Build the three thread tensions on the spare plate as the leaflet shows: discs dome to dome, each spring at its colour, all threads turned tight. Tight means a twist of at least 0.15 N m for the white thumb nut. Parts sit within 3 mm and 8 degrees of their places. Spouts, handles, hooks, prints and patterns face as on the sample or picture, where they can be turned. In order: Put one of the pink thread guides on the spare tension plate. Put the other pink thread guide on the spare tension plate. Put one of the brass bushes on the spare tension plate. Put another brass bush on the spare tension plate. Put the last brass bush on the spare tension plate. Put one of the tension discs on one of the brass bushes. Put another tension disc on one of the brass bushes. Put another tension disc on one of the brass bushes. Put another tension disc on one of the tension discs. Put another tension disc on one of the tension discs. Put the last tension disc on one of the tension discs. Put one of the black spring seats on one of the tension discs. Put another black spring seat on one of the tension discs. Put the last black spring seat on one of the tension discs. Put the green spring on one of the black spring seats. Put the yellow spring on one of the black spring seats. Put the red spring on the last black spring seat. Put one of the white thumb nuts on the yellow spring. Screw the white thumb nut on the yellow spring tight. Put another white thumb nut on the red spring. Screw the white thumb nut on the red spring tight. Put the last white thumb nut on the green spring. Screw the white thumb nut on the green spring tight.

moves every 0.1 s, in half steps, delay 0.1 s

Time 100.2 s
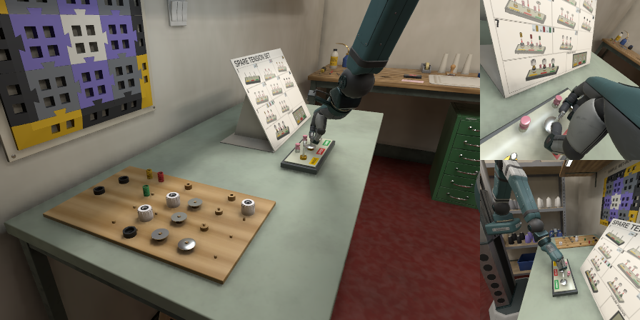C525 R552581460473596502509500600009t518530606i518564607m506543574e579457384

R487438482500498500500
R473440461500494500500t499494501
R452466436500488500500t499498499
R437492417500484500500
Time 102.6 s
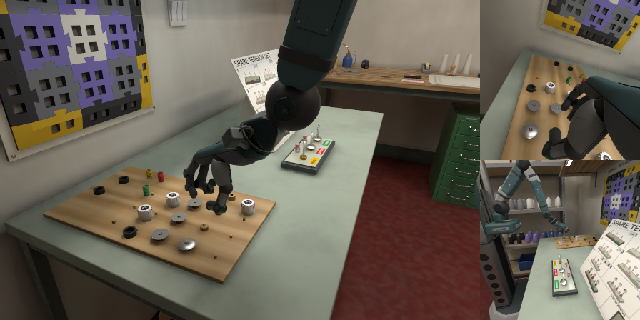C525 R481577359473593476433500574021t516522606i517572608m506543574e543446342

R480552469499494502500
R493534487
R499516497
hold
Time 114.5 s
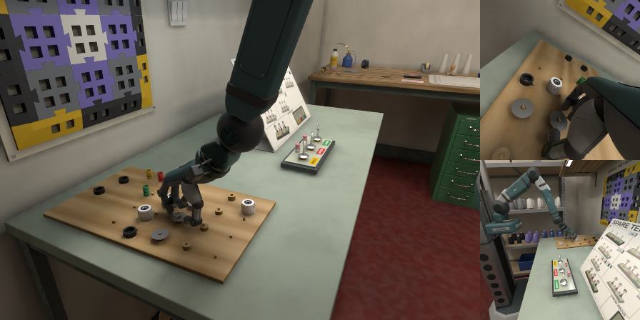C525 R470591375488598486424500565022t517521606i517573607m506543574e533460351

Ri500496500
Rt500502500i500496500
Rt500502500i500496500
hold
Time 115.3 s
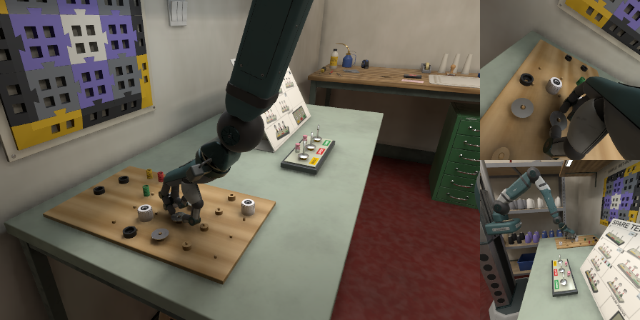C525 R470591375488598486424500565014t517526606i517566607m506543573e533460351

Rm500500497
Rt500503499m500500497
Rm500500497
R500500500m500500497
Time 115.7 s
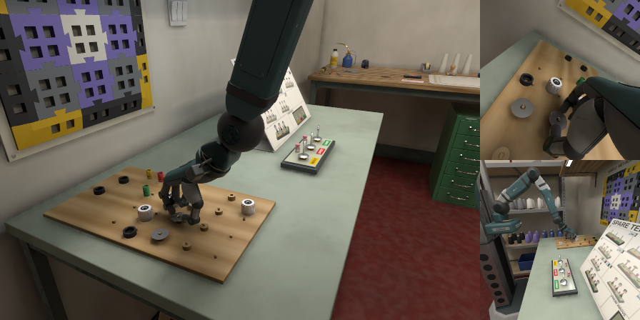C525 R470591375488598486424500565013t518526606i518566608m506543569e533460351

R500486500
R501466503m500500497
R507436508500502500500
R518416518500504500500t499501499m500501499
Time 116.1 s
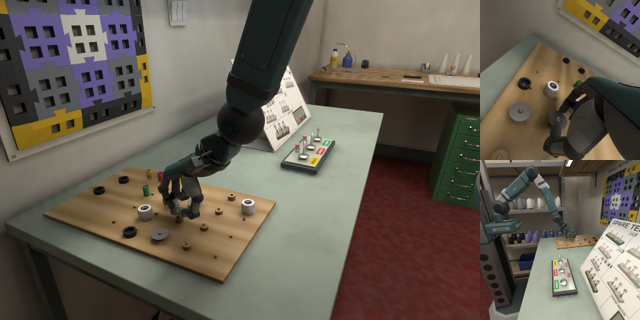C525 R470584376488598486424500565013t517527606i518566608m506543565e537455349

R539428543500512500500i500497499m500501501
R558454566500518500500
R571478580501522498500m500500502
R575492585501522498500
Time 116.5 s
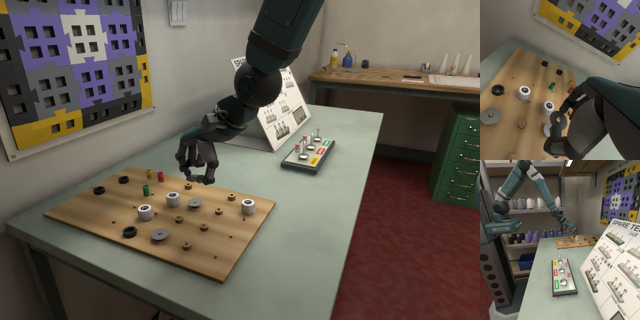C525 R481573388486598488432500573013t517527606i517566608m506544567e548446351

R577500586501524498500
R578502588501524498500t500501499i501496498
R578500588501524498500t500502499m500500499
R580500589501524498500m500500498
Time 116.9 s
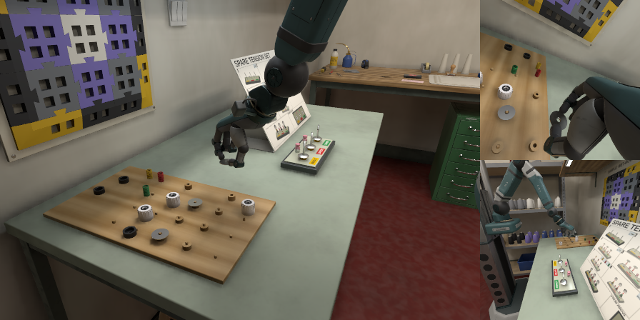C525 R496573405485598490446500584013t517527606i517566608m506544567e555445358

R580500589501524498500
R580500589501524498500m500500498
R581500587501524498500
R581500587501524498500
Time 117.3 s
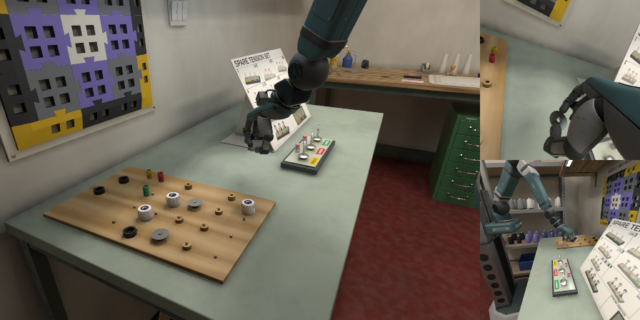C525 R512573423484598493461500592013t517527606i518566608m506544565e562446366

R581500587501522498500
R581500587501522498500
R581500587503522499500
R579500586503520499500
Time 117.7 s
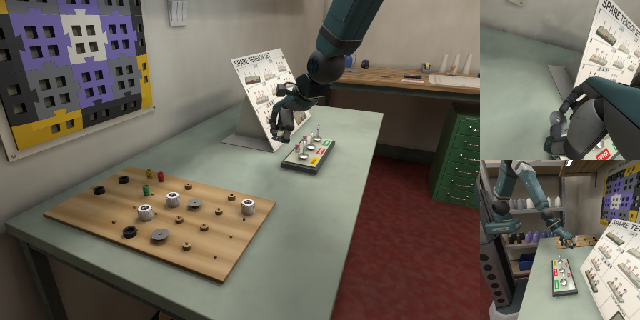C525 R528573441483599496477500597013t517527606i518566608m506544565e569448373

R579500586501520498500
R579498586501520498500
R580500585501520498500
R580500585501518498500
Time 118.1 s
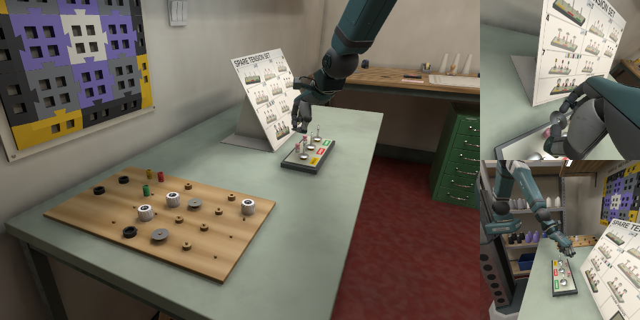C525 R544573459484599498491500600013t517527606i518566608m506544565e576452380

R579500582501516498500
R573500577501516498500
R555502558502512501500
R535504536
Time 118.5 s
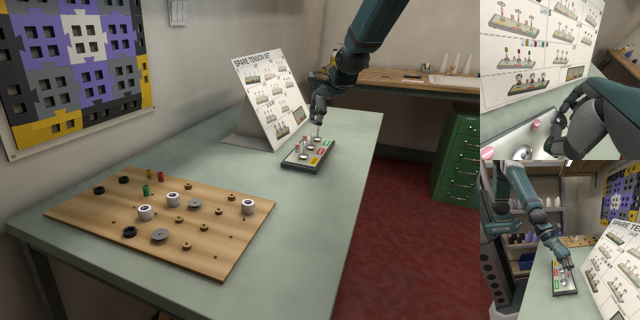C525 R558573475484599500501500600013t517527606i518566608m506544565e582458386

R518504516501502498500t499500500i500497499m500500501
Rm500500502
Rt500500499
Rt500501499m500500502
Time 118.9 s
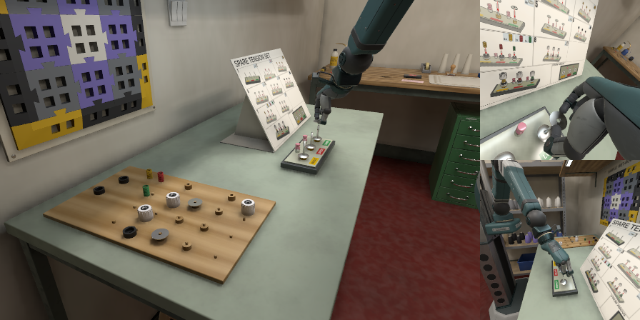C525 R560574477484599500502500600014t517526607i517566608m506544566e582459387

hold
R503506499
R504514497
R501522498
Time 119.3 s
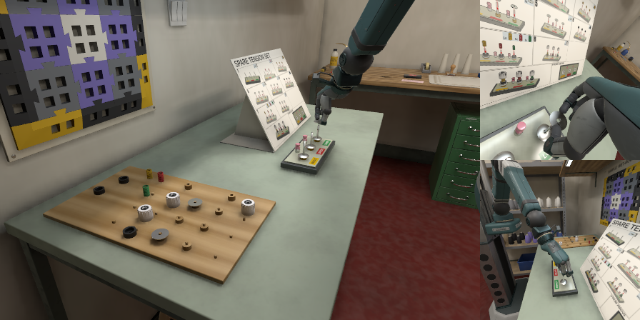C525 R561575477484599500502500600014t517526607i517566608m506544567e583460388

R500526500
R500538500
R500548500
R500542500
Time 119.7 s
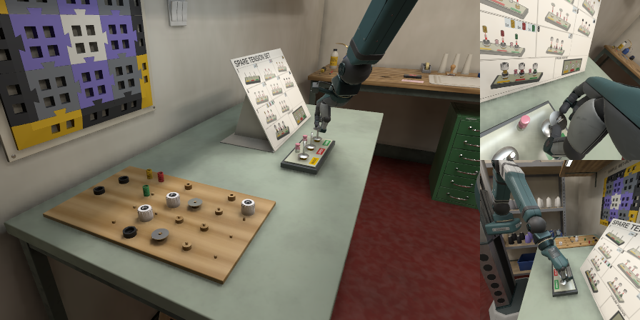C525 R561583477485599500502500600014t517526607i517566608m506544567e582465391

R500528500i500498499
R501512498t500501500i500499500
Rt500499500i500501500
Rt500496501i500503500
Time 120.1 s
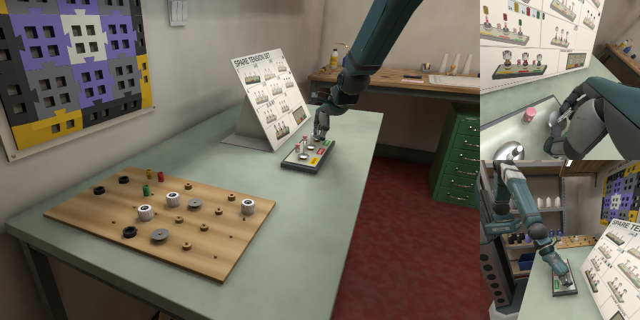C525 R561586476484599500502500600014t517526607i517566608m506544567e582467392

R500502500t499494500i499505500
Rt499497500i499505500m500500501
Rt500499499m500499504
Rm500499505
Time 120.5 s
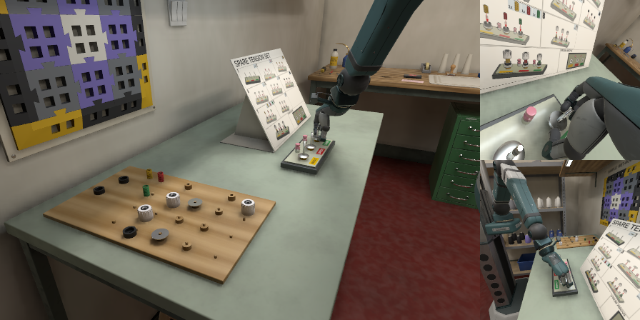C525 R561587476484599500502500600021t516522607i517571608m506544569e582467393

Rm500500504
Rm500500503
hold
hold
R500484500
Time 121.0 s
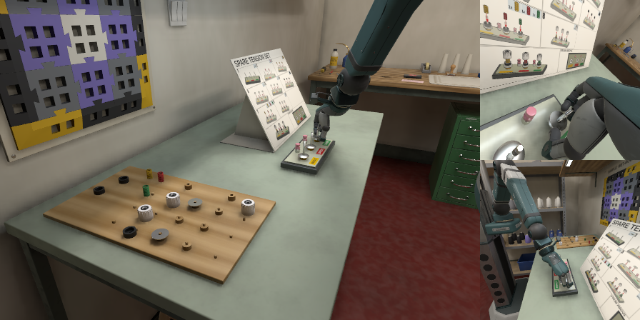C525 R561587476484599500502500600021t517522606i517572608m506543574e582467393

R500464500t500499500i500502499
R497434496
R490418488i500501500
R468436463499494502500
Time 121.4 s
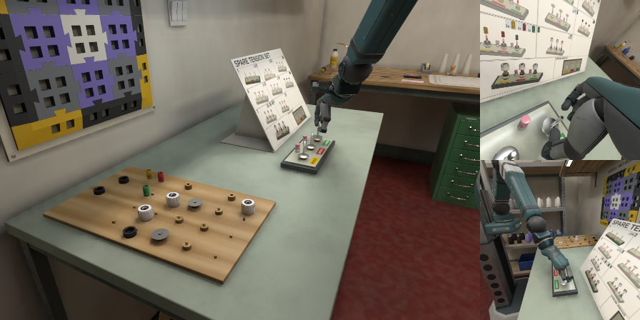C525 R560575476484599501502500600022t517521606i517573607m506543574e582459387

R445468433499490502500
R430492418499486502500
R427500415499484502500
R427502415499484502500
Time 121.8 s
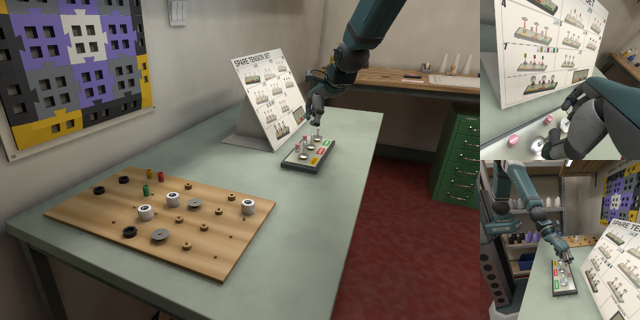C525 R547571460483599499493500600022t517521606i517573608m506543574e577451379

R426502414499484502500
R425502415499484502500
R426502414498484504500
R424504413498482504500
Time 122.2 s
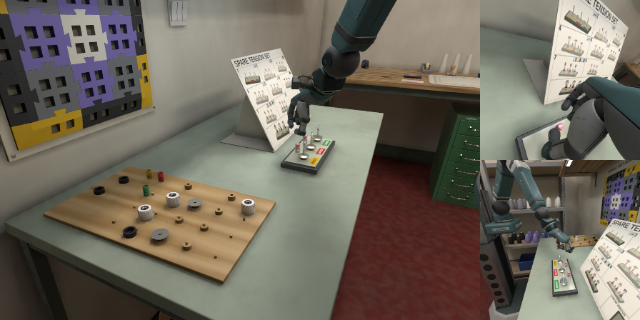C525 R533571442482598497481500598022t517521606i517573608m506543574e571447372

R424502413498482504500
R424502413498480504500
R424502413498480504500
R424502413498480504500
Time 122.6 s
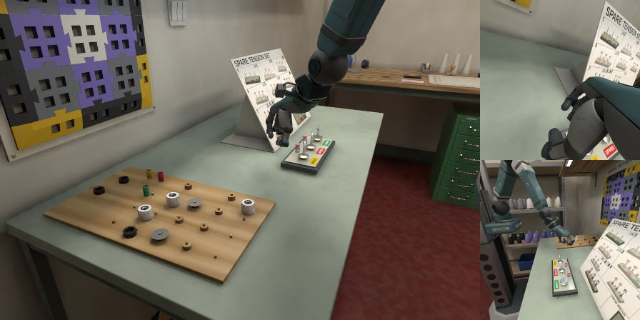C525 R518571424481598494468500595022t517521606i517573608m506543574e565444365

R425502411498480504500
R424502413498480504500
R425502411498478504500
R423502410498478504500
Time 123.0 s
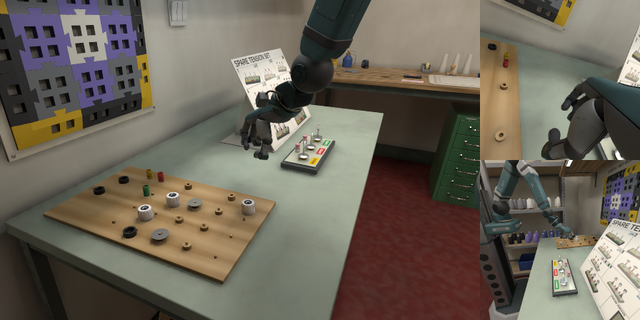C525 R503572406480597490454500589022t517521606i517573608m506543574e558444359

R425502411498478504500
R425502411496478503500
R425502411496478503500
R425502411498478504500
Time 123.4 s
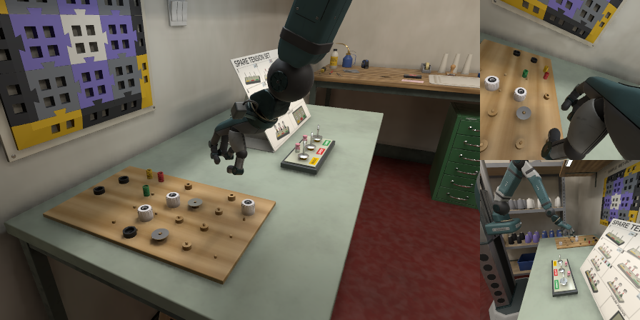C525 R487572388480597485441500580022t517521606i517573608m506543574e551444352

R425502411498478504500
R426504409496478503500
R428508413497480501500
R437528422499482502500
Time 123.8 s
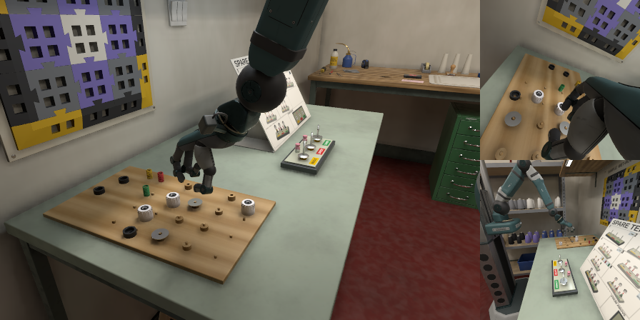C525 R472573370482597481429500570022t517521606i517573608m506543574e543446344

R449548437499486502500
R469552461499492502500
R487540482
R497522494
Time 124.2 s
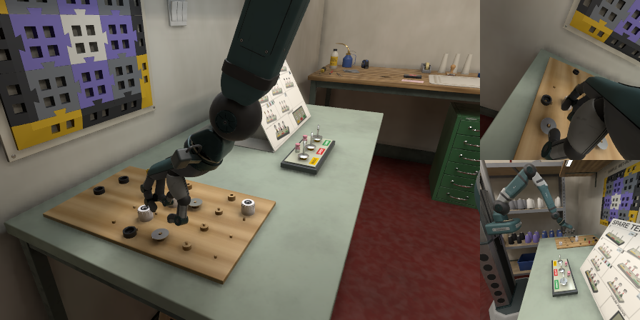C525 R465583362483596479424500565022t517521606i517573608m506543574e535454343

hold
hold
hold
R497508501
R494516503
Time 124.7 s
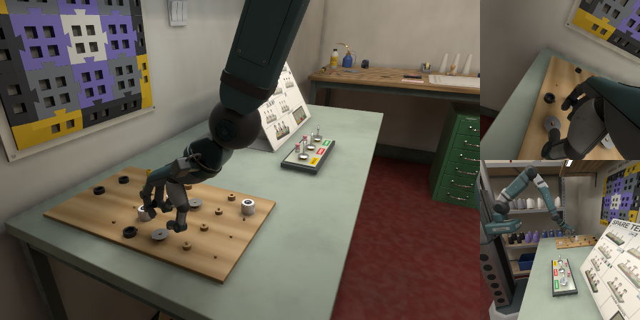C525 R465584361482596479424500565022t517521606i517573608m506543574e534455343

R492524503500500500500
R492528503
R496524500
R500520500
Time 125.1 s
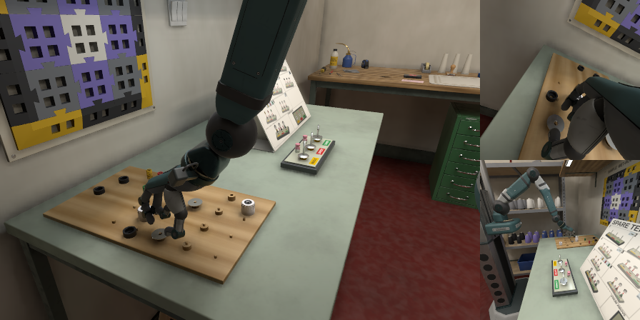C525 R464589362482596479424500565022t517521606i517573608m506543574e530460344

hold
hold
hold
Rt501505500i501495500
hold
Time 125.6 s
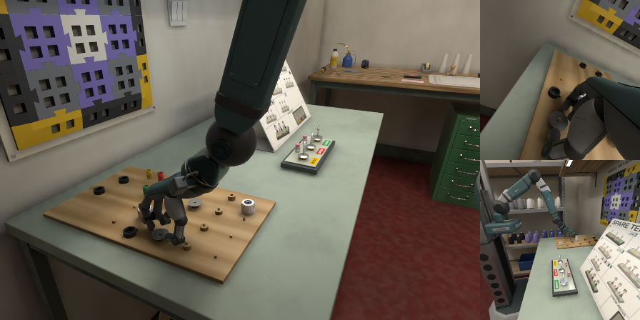C525 R464591362482596479424500565022t517521606i517573608m506543574e530460345

Rt500504500i500495500
Rt500502500i500495500
hold
Rt500502500
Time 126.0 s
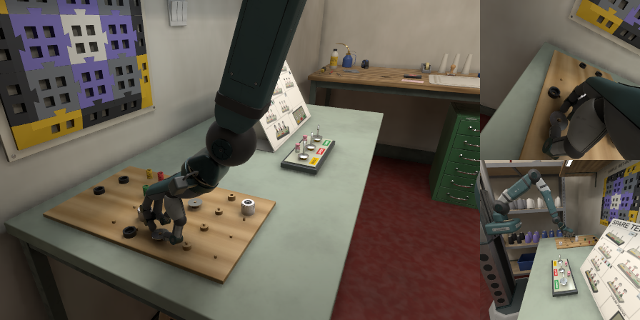C525 R464591362482596479424500565014t517526606i517566608m506543574e530460345

Rt499499499i500499499
R500502500t500502499i501497499m500500498
Rm500500497
Rt500503499i500496499m500500497
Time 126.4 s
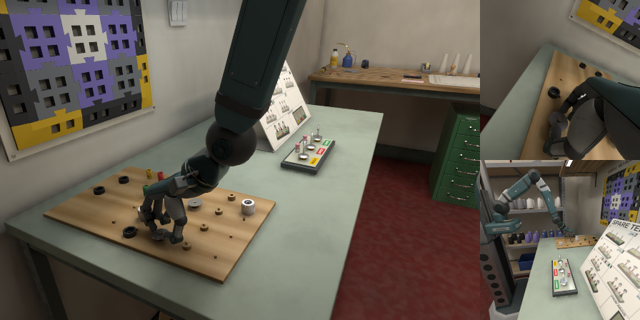C525 R464591362482596479424500565014t517525606i518565607m506543573e530460345

Rt500503499i500496499m500500497
Rm500500497
Rm500500497
R500494500
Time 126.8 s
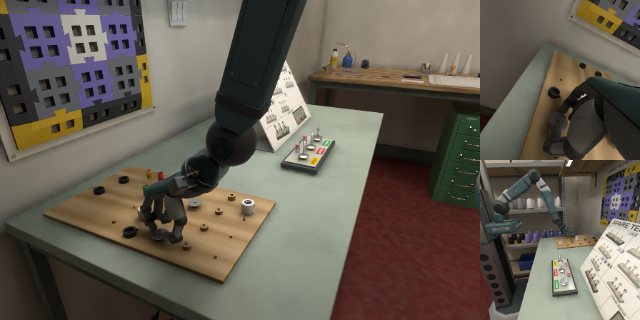C525 R464591362482596479424500565013t517526607i517566608m506543569e530460345

R500478500m500500497
R503452504
R511426510500502500500
R526420527500508500500m500501499
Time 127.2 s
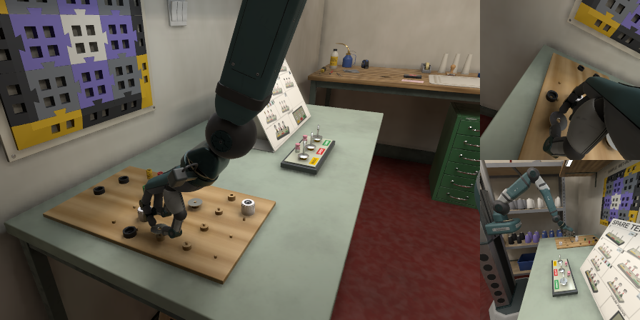C525 R464584362482596480424500565013t517526607i517566608m506543566e535454343

R546438551500514500500
R562464571501518498500
R571486580501520498500
R575496582501520498500
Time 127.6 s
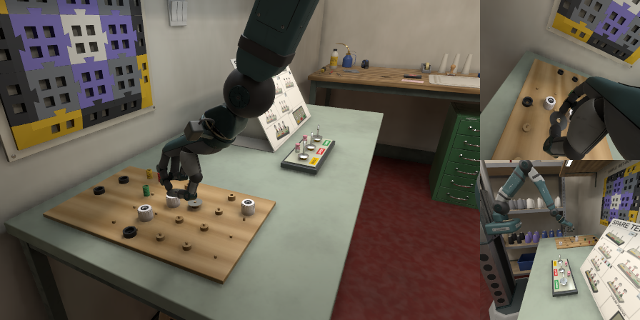C525 R474573374480596482431500573013t517526607i517566608m506544565e546446346

R575500585502522496500
R577500586502522496500
R577502586502522496500
R577500586501522498500
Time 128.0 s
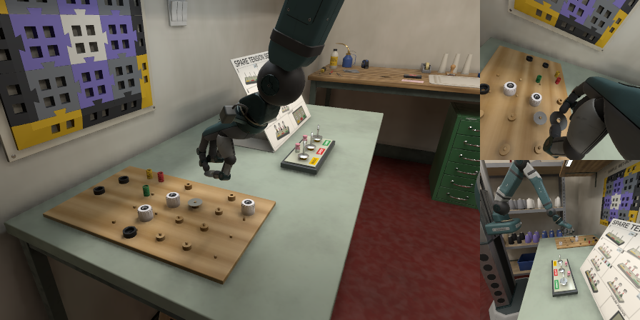C525 R489573391479597485444500583014t517526607i517566608m506544565e552444353

R577500586502522496500
R579500586502522496500
R579500586502522496500
R577500586501522498500
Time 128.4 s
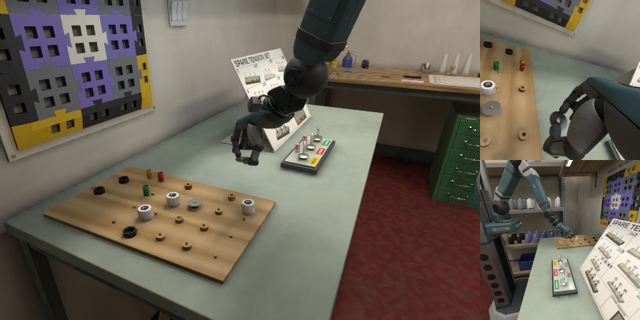C525 R505573408479597490458500591013t517526607i517566608m506544565e559444360

R577500586501522498500
R579500586502522496500
R580500585502520496500
R580500585502520496500
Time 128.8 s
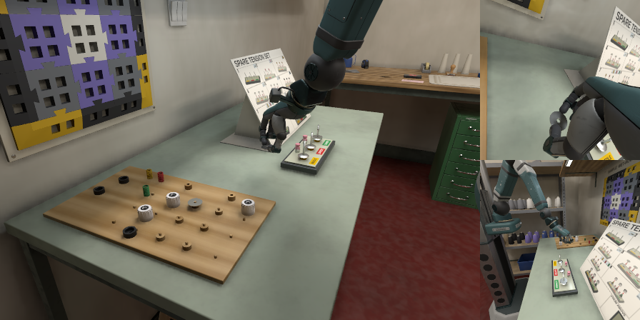C525 R520573425479598493473501596013t517526607i517566608m506544565e566445367

R578500584502520496500
R578500584501520498500
R580500585501520498500
R579500582501518498500
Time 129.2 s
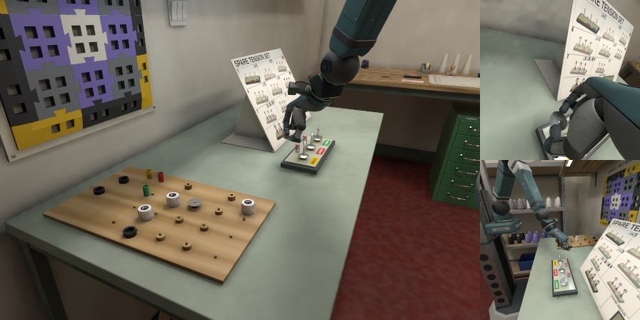C525 R536573443480598497487501599013t517526607i517566608m506544565e573448374

R576500578502516496500
R562500566501512498500
R544504546501508498500
R525504525
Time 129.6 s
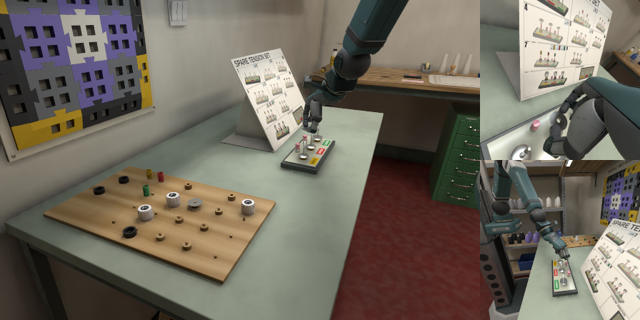C525 R549573458481598499497501600013t517526607i517566608m506544565e578451380

R513502509
hold
R502500501500500500500
hold
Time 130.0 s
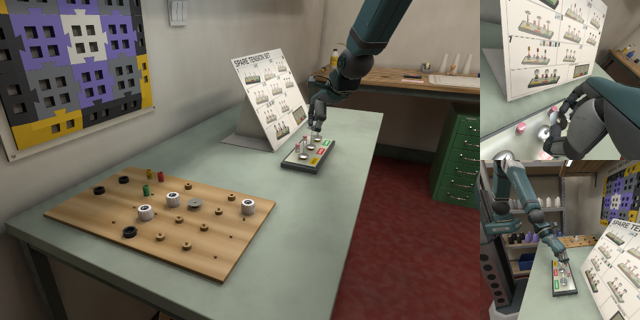C525 R552573460482598500498500600013t517526607i517566608m506544565e579452380

R500504500
R501512498
R501518498
R501520498
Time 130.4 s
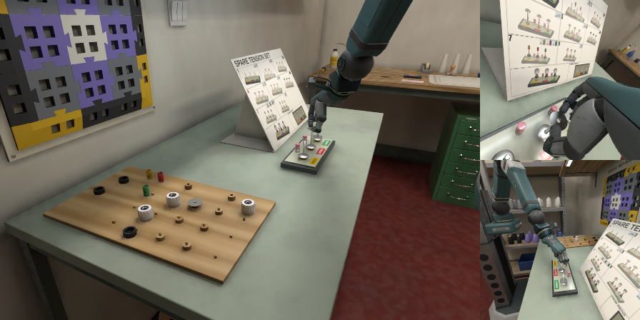C525 R552575460482598499498500600013t517526607i517566608m506544565e579453381

R500522500500506504500
R501526498501514512500
R503528499502520517500
R503530499501522519500
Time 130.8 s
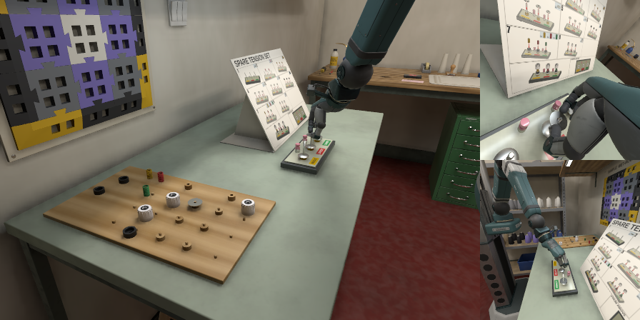C525 R552580460476597501505500600013t517526607i517566608m506544565e578456384

R503530499502518514500
R503526499
R501518498501502503500t500501499i501498499
R500508500t500499500i500499500
